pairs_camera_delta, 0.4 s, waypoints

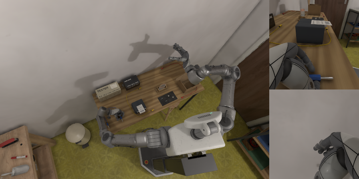R 264 -260 1008, -90 -44 4, 41 -79 45, 104, tips 9 -10 133, 25 112 135, 7 113 135, -11 113 131. L -138 296 1536, 39 74 55, -72 62 -32, 12, tips 16 -31 122, 18 -72 123, 6 -47 80, -11 -44 71. Base. Camera 1521, 4 -43 -90

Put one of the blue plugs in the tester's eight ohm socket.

R: position x=+0 y=+0 z=+0 rotation rx=-0.1 ry=-0.1 rz=+0.0 | L: position x=+0 y=+1 z=+2 rotation rx=+0.4 ry=-0.4 rz=-0.3 grip=-9 thumb thumb_x=+0 thumb_y=-6 thumb_z=+0 index index_x=+0 index_y=+7 index_z=+1 middle middle_x=+0 middle_y=+0 middle_z=+0 ring ring_x=+0 ring_y=+0 ring_z=+0 | base forward=+0 left=+0 turn_left=+0.0
